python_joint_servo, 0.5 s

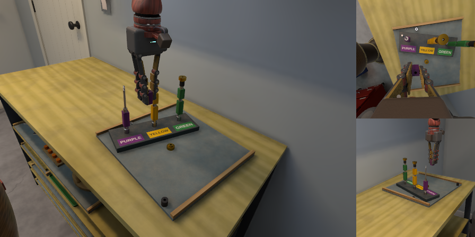R joints 22 6 41 86 0 45 -90, 541 -211 218, 1 -1 -100, 93 -38 1, 19. Torso joints 322. Base. Camera 107 -547 496, 74 40 -54, 51 -85 8
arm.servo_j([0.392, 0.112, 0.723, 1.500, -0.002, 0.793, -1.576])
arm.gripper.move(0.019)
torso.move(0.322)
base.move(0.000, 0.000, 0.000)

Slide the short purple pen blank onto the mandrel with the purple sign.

arm.servo_j([0.240, 0.040, 0.706, 1.555, 0.004, 0.837, -1.297])
arm.gripper.move(0.014)
